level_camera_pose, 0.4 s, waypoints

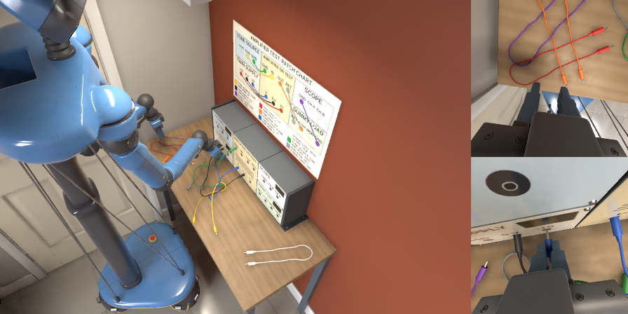R -73 1257 1139, 43 86 27, 52 1 -85, 11. L -392 1167 1212, 12 99 7, 51 0 -86, 30. Base. Camera 1318, 0 74 67, 100 0 0
R482814535543586527552501415011 L402792553512599507551500414030 B500500500

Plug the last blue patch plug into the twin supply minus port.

R487814538543586527552501415000
